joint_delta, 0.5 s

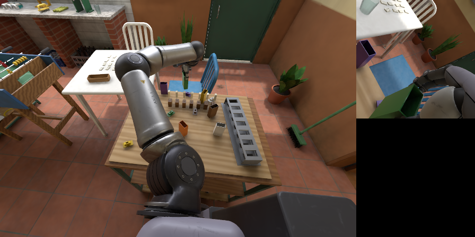R joints 121 49 -100 84 104 -61 -69, 71 -714 991, 0 0 -100, 25 -97 0, 40, tips 12 12 104, 20 65 105, 6 65 105, -8 34 48. Torso joints 753. Base. Head -85 52. Camera 56 -78 1419, 5 -61 -79, -100 -9 0

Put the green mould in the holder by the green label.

R482442438676475537628484t502515497i499493499m500492498r500502499
